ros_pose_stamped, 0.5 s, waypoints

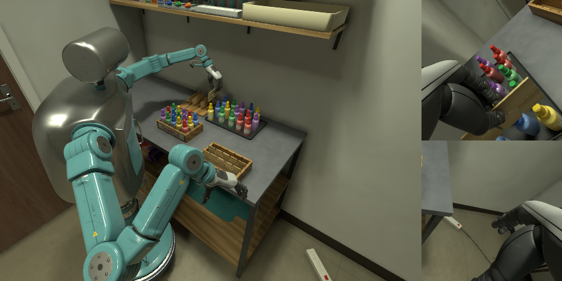R 439 -348 187, 0 0 -100, 100 0 0, 96, tips 15 -12 123, 21 106 124, 4 106 125. L 562 403 185, 0 1 -100, -71 70 0, 0, tips 15 -39 123, 24 -53 125, 6 -52 125. Base. Camera 319 -758 752, 15 77 -62, 98 -18 1
right_pose: {position: {x: 0.4391, y: -0.3482, z: 0.1872}, orientation: {x: 0.707, y: 0.707, z: 0.001, w: 0.000}}
right_gripper: {position: 0.0960}
right_thumb: {thumb_x: 0.0150, thumb_y: -0.0120, thumb_z: 0.1231}
right_index: {index_x: 0.0212, index_y: 0.1056, index_z: 0.1243}
right_middle: {middle_x: 0.0040, middle_y: 0.1063, middle_z: 0.1253}
left_pose: {position: {x: 0.5624, y: 0.4026, z: 0.1849}, orientation: {x: -0.385, y: 0.923, z: 0.003, w: 0.004}}
left_gripper: {position: 0.0000}
left_thumb: {thumb_x: 0.0150, thumb_y: -0.0391, thumb_z: 0.1235}
left_index: {index_x: 0.0238, index_y: -0.0530, index_z: 0.1247}
left_middle: {middle_x: 0.0063, middle_y: -0.0521, middle_z: 0.1247}
base: {forward: 0.0000, left: 0.0000, turn_left: 0.000}

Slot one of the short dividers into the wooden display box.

right_pose: {position: {x: 0.4393, y: -0.3480, z: 0.1872}, orientation: {x: 0.707, y: 0.707, z: 0.001, w: 0.000}}
left_pose: {position: {x: 0.5608, y: 0.1974, z: 0.1838}, orientation: {x: -0.371, y: 0.928, z: -0.008, w: 0.005}}
left_gripper: {position: 0.0004}
left_thumb: {thumb_x: 0.0169, thumb_y: -0.0504, thumb_z: 0.1192}
left_index: {index_x: 0.0220, index_y: -0.0487, index_z: 0.1225}
left_middle: {middle_x: 0.0057, middle_y: -0.0465, middle_z: 0.1218}
base: {forward: 0.0000, left: -0.0001, turn_left: 0.000}
